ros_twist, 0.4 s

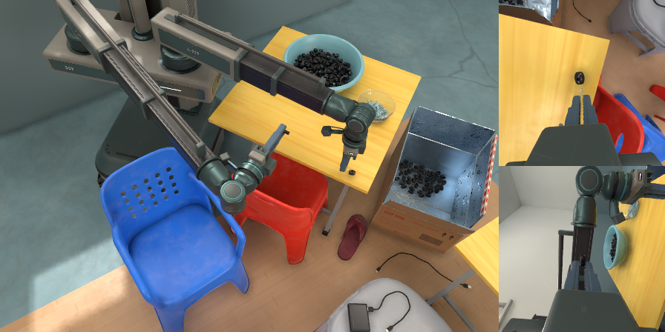R 353 570 824, -96 29 0, 0 0 -100, 8. L 255 771 586, 0 0 -100, 100 4 0, 4. Camera 1040 642 1693, -54 -12 -84, -25 97 2

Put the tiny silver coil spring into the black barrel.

right_twist: {linear: {x: 0.001, y: 0.000, z: -0.040}, angular: {x: 0.00, y: 0.00, z: 0.00}}
right_gripper: {position: 0.000}
left_twist: {linear: {x: 0.000, y: -0.001, z: -0.040}, angular: {x: 0.00, y: 0.00, z: 0.00}}
left_gripper: {position: 0.006}
